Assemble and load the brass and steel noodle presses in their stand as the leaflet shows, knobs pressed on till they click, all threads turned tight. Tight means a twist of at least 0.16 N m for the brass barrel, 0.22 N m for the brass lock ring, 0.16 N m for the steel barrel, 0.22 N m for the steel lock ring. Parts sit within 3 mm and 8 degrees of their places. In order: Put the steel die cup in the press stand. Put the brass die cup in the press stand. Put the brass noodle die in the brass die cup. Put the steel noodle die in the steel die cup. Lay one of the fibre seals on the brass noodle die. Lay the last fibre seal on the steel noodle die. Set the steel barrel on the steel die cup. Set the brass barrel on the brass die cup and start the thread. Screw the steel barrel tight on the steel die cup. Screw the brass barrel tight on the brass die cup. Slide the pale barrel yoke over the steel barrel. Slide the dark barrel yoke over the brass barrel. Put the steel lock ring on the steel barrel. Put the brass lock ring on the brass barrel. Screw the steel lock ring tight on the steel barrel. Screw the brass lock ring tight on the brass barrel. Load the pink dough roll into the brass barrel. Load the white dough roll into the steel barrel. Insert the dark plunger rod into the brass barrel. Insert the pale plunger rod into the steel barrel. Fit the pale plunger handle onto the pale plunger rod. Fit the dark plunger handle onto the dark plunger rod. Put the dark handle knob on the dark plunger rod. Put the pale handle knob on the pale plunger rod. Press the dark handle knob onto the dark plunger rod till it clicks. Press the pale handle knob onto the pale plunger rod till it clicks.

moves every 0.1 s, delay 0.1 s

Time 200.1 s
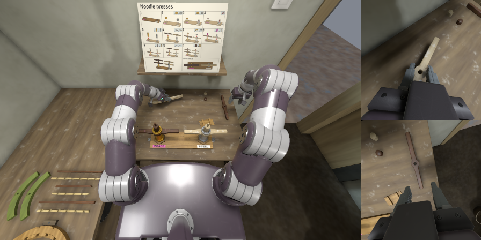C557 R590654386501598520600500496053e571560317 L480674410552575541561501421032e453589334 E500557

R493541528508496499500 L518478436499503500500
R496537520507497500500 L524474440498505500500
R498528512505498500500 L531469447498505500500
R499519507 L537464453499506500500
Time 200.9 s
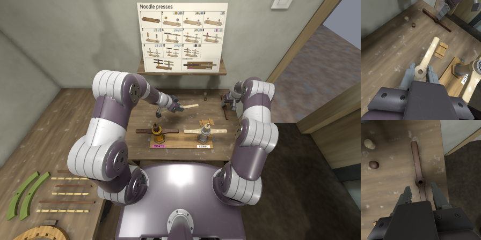C556 R588674399500595530600500502053e572579328 L506647369555576534552501415032e464553305 E500557

L547456472500506499500
L547456471500505499500
L545457468499505499500
L542459465499505499500
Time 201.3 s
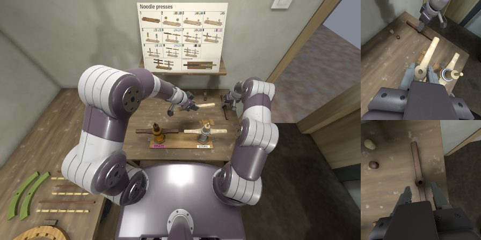C556 R588674399500595530600500502053e572578328 L526629357558576531546501411032e470542292 E500557

L534466461500505499500
L525477457500504500500
L515495459
L508510465500502499500
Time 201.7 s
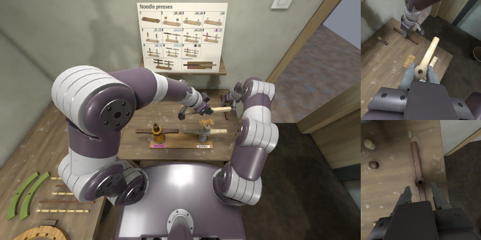C556 R588674399500595530600500502053e572578328 L539618341559576527541501409032e471535280 E500557

L503519479
L500519491
L500512497
hold
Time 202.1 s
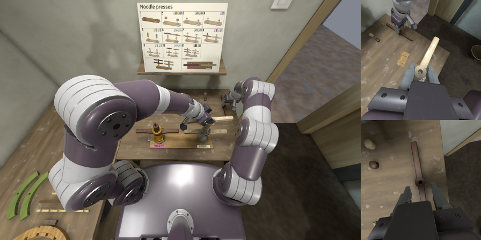C556 R588674399500595530600500502053e572579328 L541626333560575526540500408032e472537277 E500557

hold
hold
hold
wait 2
R498508503 L498502498500504500500e502500504
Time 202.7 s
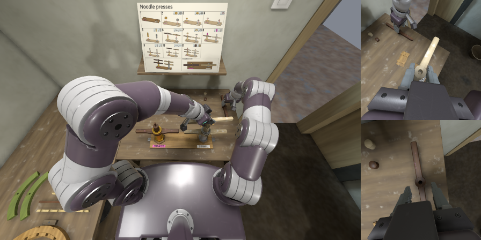C556 R588674399500595530600500502053e572579328 L541626333560575526540500408032e472538278 E500557

R498516506500501500500 L497505497500507500500e503501507
R498518506 L498506498500507500500
R499515505 L499505498500505500500
R499510503 L499505498
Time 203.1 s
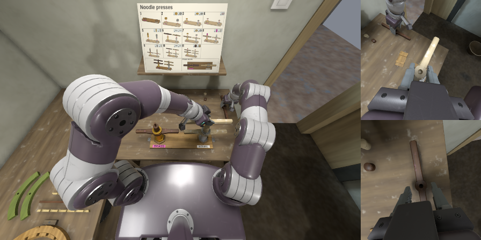C556 R587680401500595530600500501053e572584330 L541629333562575522533500406032e473539280 E500557

R499506502501501499470 L499506498
R499503500 L498507499
R499501499500500500500 L498507499
L499504499
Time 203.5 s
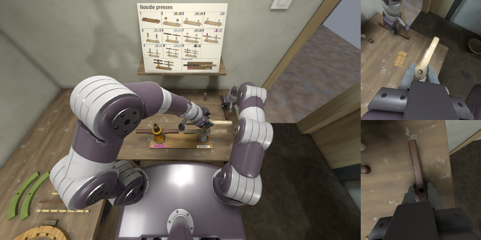C556 R587684402501595531600499500033e572588332 L541632333562575520531500405032e473541281 E500557

hold
hold
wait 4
L498499499
hold
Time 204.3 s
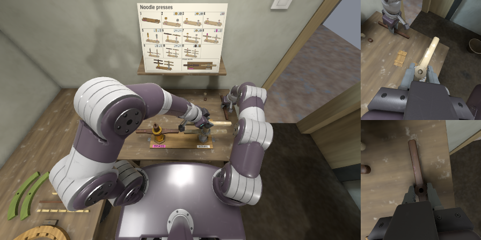C556 R587684402500595530600500500033e572588332 L541633333562575520531500405032e474541281 E500557

hold
hold
L499508499
L499516499
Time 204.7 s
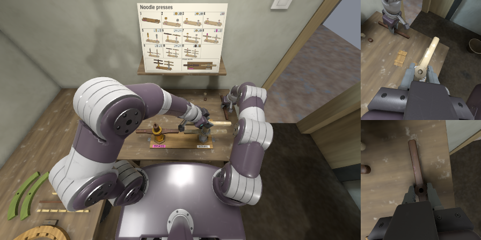C556 R587684402500595530600500500033e572588332 L540633333562575520531500405032e473541281 E500557

L499512499
hold
hold
L499499499
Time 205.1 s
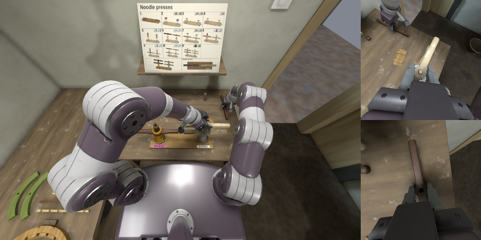C556 R587684402500595530600500500033e572588332 L540638333562575520531500405032e475544283 E500557

R499498499 L499499499500500500515
R498489498500499500500
R494477497500497500500 L499497499
R481467491500493500500 L498487499500499500500
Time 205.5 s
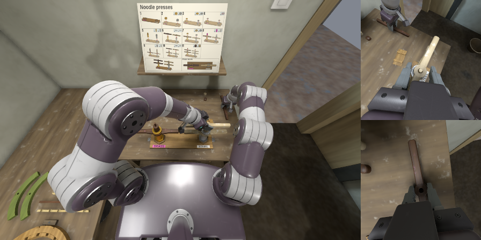C557 R587683402500595530600500501033e572586331 L540637333562575520531500405047e474544282 E500557

R466463483500488500500 L494476499500497501500
R455464477500484500500 L478468500499493504500
R450467474499482500500 L461466502497488507513
R447470473499481501500 L445473504495484509500
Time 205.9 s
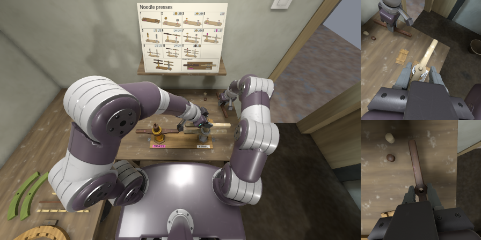C556 R575669396496595531599499516033e566571325 L536629333559577523536500407047e471538278 E500557

R446472473499480501500 L436483504494482511500
R445474472499479501500 L431491503493480512500
R445474472499478501500 L430495503493479511500
R445474472499478501500 L429496503494478509500
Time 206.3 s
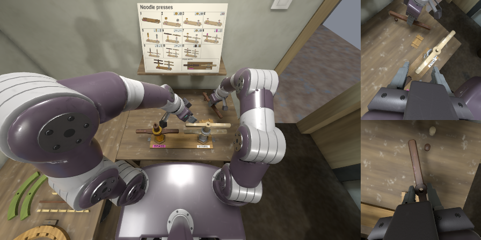C556 R553657384487595528590499544033e556558316 L511620334542586529558499419060e461529268 E500557

R445474471499478501500 L429497503494477507500
R446474471500478501500 L429497503496477505500
R445474471500477501500 L429496504499476503500
R446474471499477501500 L430495503502476501500
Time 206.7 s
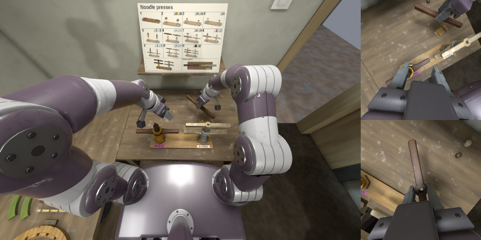C556 R530647372479595523571499570033e547549306 L481618335525592532581499442060e457529259 E500557

R446474471499477501500 L430495504505477499500
R446474471499478501500 L431495505508477499500
R447474471500478501500 L431495505511478499500
R446474471500479501500 L429497505512479499500
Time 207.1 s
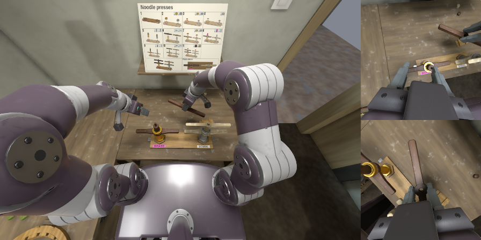C556 R507636359473595514545499589033e540543297 L452616337515588544596498471060e458529255 E500557

R446474471499480501500 L430499505513479500500
R447477471499481501500 L436503504511482501500e491501517
R448481471499483501500 L445507502508485502500e485501519
R454488475500486501500 L462512501505489502500e485502516
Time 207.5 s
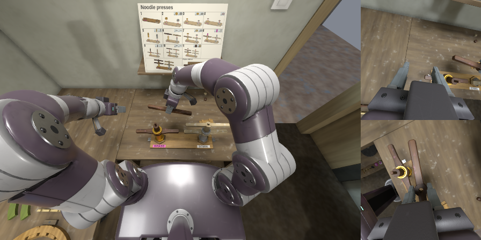C556 R485626347471595506517499598033e534541291 L424616339502579562600498498060e457530260 E500557

R464496480500489501500 L480514500503493502500e489504511
R478505487499493501500 L492509499e494502506
R490510494500496501500 L499502499500498501500
R498509497
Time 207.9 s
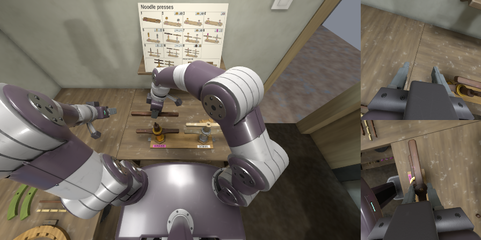C556 R470624338470595500501500600033e528542290 L413621340494575566600500509060e453531265 E500557

R500503498 L501499499
hold
hold
hold
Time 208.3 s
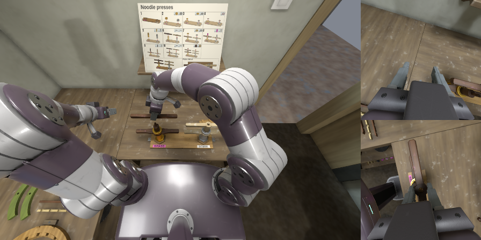C556 R469627338469595500500500600033e526543291 L413621340494576565599500510060e452530265 E500557

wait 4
R503499500 L503499500
hold
hold
hold
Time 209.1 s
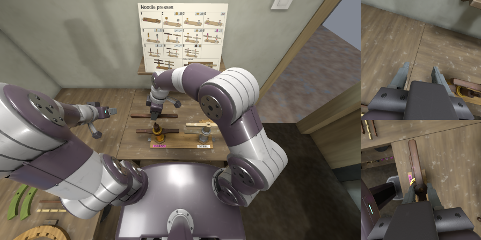C556 R469627338469595500500499600033e527543291 L414621340494576565600500510060e453530265 E500557

hold
R501501490
R502502482
R503506482
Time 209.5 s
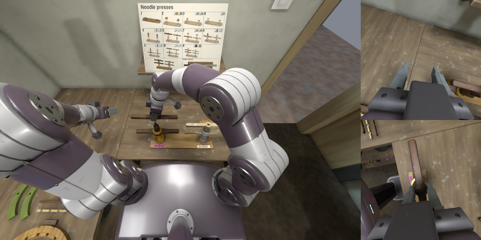C556 R469628335469595501500499600033e527542290 L414621340494576565600500510060e453530265 E500557

R503509489
R501509495
R501508498 L501499500
R501508499
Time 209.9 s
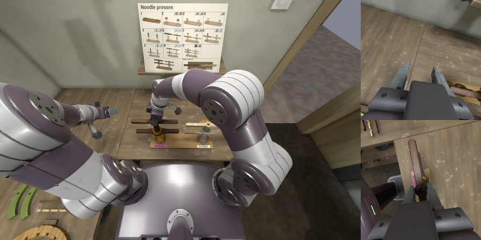C556 R470631332469595500500499600033e527542288 L414621340494576565599500510060e453530265 E500557

R501507500
hold
R501500499
hold
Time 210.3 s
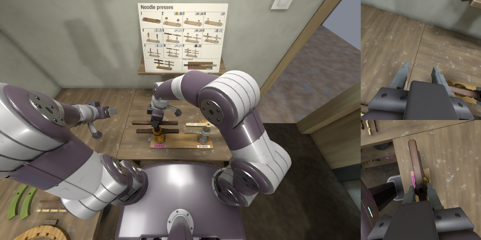C556 R470634332469595500500499600033e527543289 L414621340494576565600500510060e453530265 E500557

hold
R501508500
R501515500
R501512499
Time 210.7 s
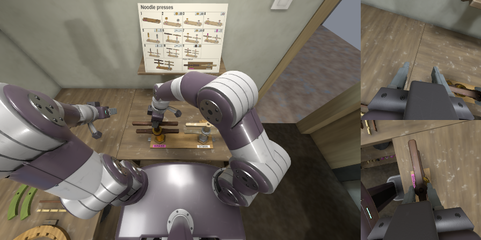C556 R470636332470595500500500600033e526543289 L414621340494576565599500510060e453530265 E500557

hold
R501499499
hold
R501499500500500500514
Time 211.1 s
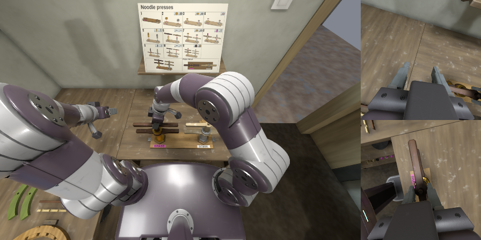C556 R470638332469595500500499600033e525544290 L414621340494576565599500510060e453530265 E500557

hold
hold
hold
R501498499
R501488500
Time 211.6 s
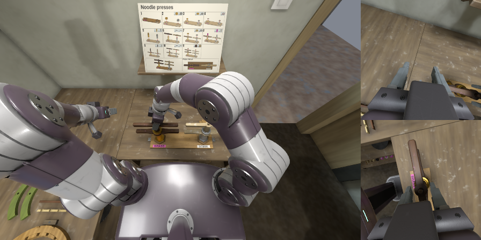C556 R470638332470595500500499600047e525544290 L414621340494576565599500510060e453530265 E500557

R503478502500502501500
R512476509500506501500
R523480519500509502493
R536491530500512503500
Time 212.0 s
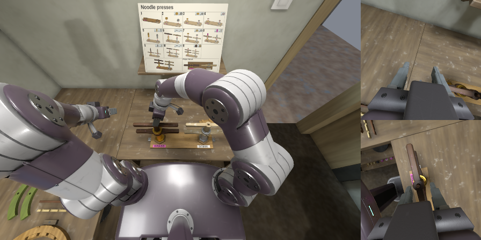C556 R473630335468595502505499600047e528542288 L414621340494576565600500510060e453530265 E500557

R544504538500515504500
R548513540501518504500
R548518540501519504500
R548520540502520503500
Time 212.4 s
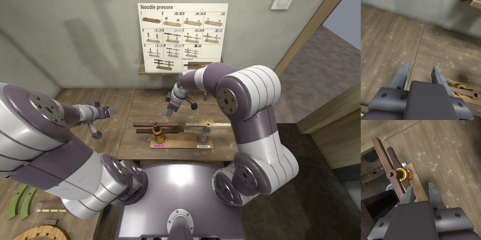C556 R491632350464593510528500596040e536542292 L414621340494576565600500510060e452530265 E500557

R547521540503521503500
R547522540503521503500
R548522540504521504500
R548522540504522503500
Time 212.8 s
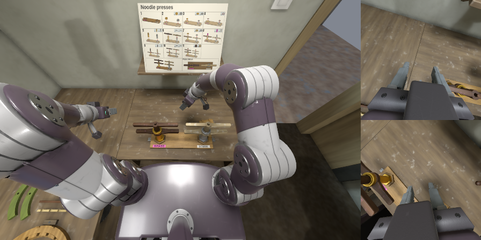C556 R510641368463590523555501584040e542547301 L414621340494576565600500510060e452530265 E500557

R548522539504522503500
R548521540505522503500
R548522540505521502500
R547523540505520502500
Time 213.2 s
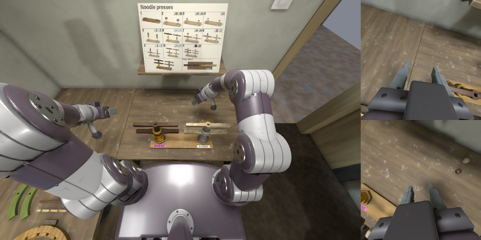C556 R527649384467587537575501566040e549555310 L414621340494576565600500510060e452530265 E500557

R545525540505520502500
R542527540504519501500
R538529540504518500500
R528531537504515500500
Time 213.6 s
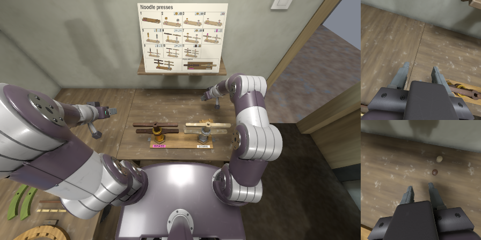C556 R548661404478584550592501539040e556567321 L414621340494576565600500510060e452530265 E500557

R517530532504512500500
R508524523503508500500
R501517514
R498508506
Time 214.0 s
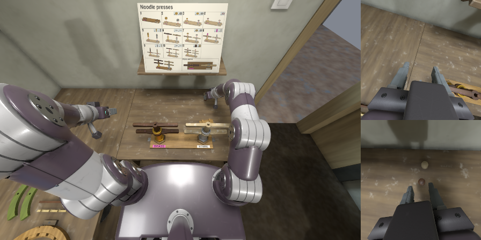C556 R554673416485582555597500526040e558582330 L414621339493576565600500510060e452530264 E500557

hold
hold
R500499499501500500500
hold
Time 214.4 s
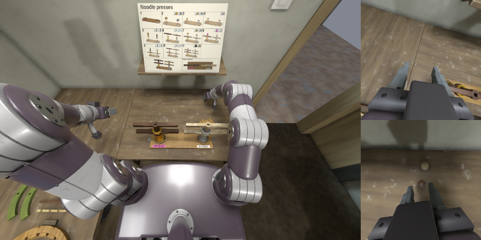C556 R554675417485581556597500525040e558584331 L414621340493576565599500510060e452530264 E500557

hold
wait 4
R499499499
hold
hold
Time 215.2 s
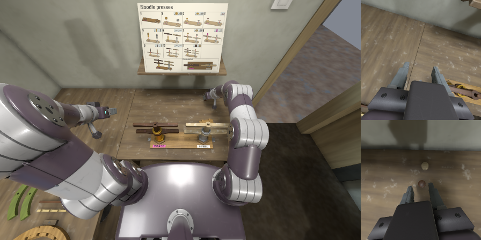C556 R553675417485581557597500525040e558585331 L414621340493576565599500510060e452530264 E500557

hold
R500507505
R500515510
R499516511
R498512509
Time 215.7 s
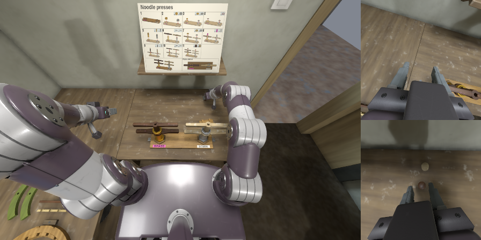C556 R553678419485581556597500525040e558588333 L414621340493576565599500510060e452530265 E500557

R498508506
R499506503
R500503502
hold
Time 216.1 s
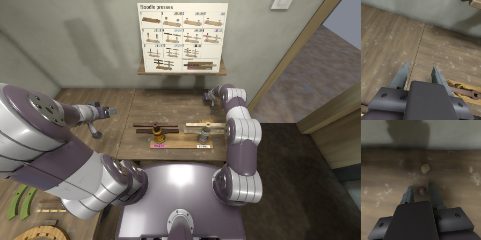C556 R552682422485581556597500525040e557594335 L414621340493576565599500510060e452530264 E500557

hold
hold
hold
R500499499500500500473
hold
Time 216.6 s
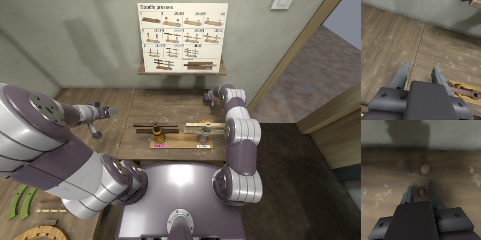C556 R552683423485581557597500525040e557594335 L414621340493576565600500510060e452530264 E500557

hold
hold
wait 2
R499490498
R496481495
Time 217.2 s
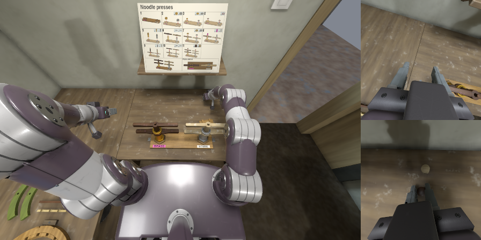C556 R552683423485581556597500525023e557594335 L414621340493576565600500510060e452530264 E500557

R486475485499501500500
R476472474497502499500
R467468465495502499500
R462467459494502499500
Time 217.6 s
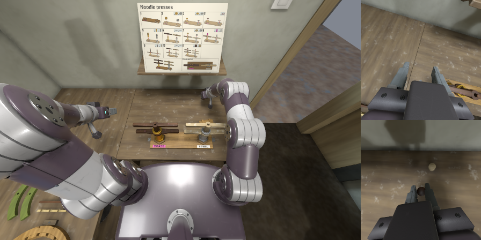C556 R545672415487582555597500523023e554582332 L414621340493576565599500510060e452530264 E500557

R460469457493502499500
R460470455493503499500
R462471454493503499500
R462471453494503499500
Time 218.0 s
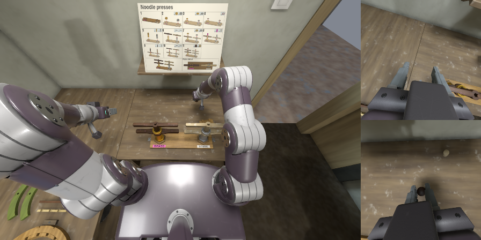C556 R529659397490587549598500519023e543561323 L414621340493576565599500510060e452530264 E500557

R462471453496503499500
R462472452497503499500
R462473451499503500500
R462474451501503500500
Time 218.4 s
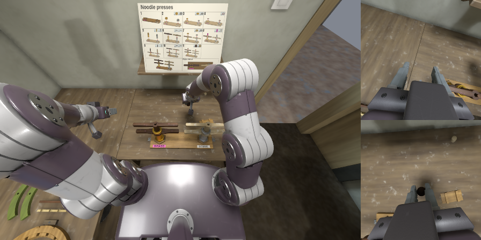C556 R513647377494589545599500515023e535548308 L414621340493576565599500510060e453530265 E500557

R461474452502503500500
R459473453503503501500
R458474456504503501500
R457474459505503501500
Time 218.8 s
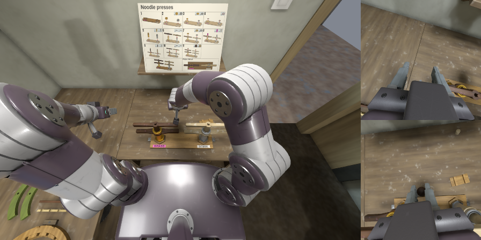C556 R497635357495587550599500510023e531540290 L414621340494576565599500510060e453530265 E500557

R454474462506502500500
R454476465505501500500
R459481470504501501500
R466489475503500501500
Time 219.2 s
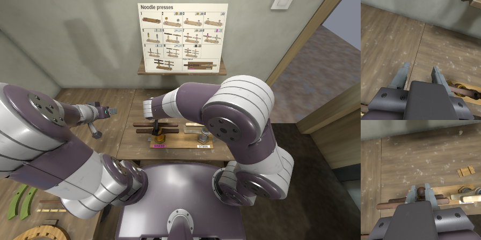C556 R478625341497582557600499507023e527538279 L414621340493576565599500510060e453530265 E500557

R478500484
R489507492
R497506498
R500502499
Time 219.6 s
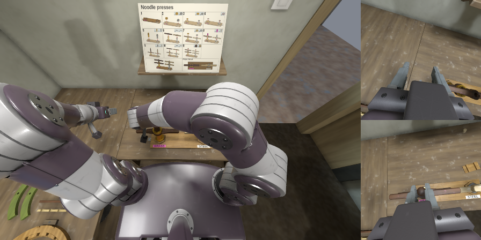C556 R470626335497581558600499507023e522539276 L414621340494576565599500510060e453530265 E500557

hold
hold
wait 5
R502500500
hold
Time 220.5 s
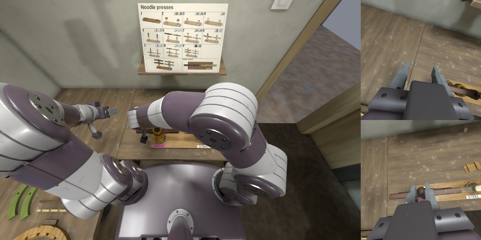C556 R470626335496581558600500507023e521540276 L414621340494576565599500510060e453530265 E500557

hold
hold
R503502496
R505506493
R504507494
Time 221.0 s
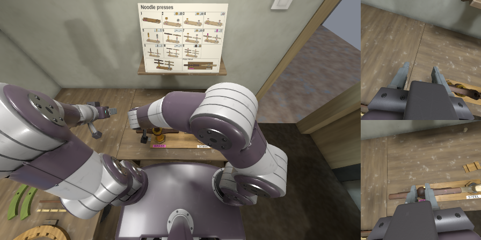C556 R470627335496581558600500507023e522540276 L414621340494576565599500510060e453530265 E500557

R502507497
R501508499
R501507500
R501507500
